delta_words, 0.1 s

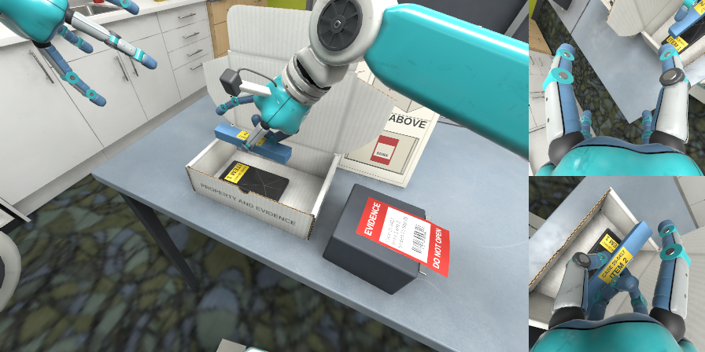R -19 227 310, -50 83 25, 45 0 89, 19, tips 0 -20 124, 72 0 123, 0 12 123, 18 0 79. L -224 105 356, 32 74 58, 88 0 -48, 126, tips 0 73 123, 73 0 123, 0 -73 123, -73 0 123. Base. Head 14 46. Camera 352, 0 72 70, 100 0 0

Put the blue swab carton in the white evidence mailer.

R right 2 down 18 away 6 close 15t500510496i500500500m500487493r500500500 L right 0 B500500500
